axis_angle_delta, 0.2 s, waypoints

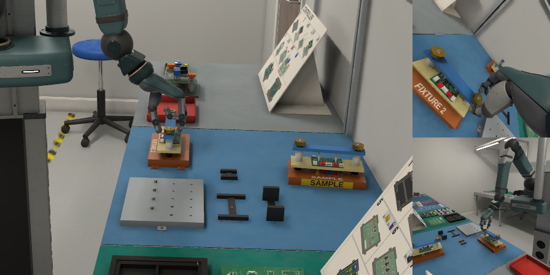R 188 426 97, 14 4 -99, 14 99 6, 21, tips 15 22 125, 15 72 126, 7 43 74. Base. Camera 1731 137 679, -91 22 -36, 22 97 4

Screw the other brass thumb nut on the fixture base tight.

position: 0.0 0.0 0.0; rotation: 0.06 -0.41 -0.91 0.2; gripper: 1.2; thumb: 0.1 0.6 0.0; index: 0.0 -0.6 0.0; middle: 0.0 0.0 0.0
base: 0.0 0.0 0.0
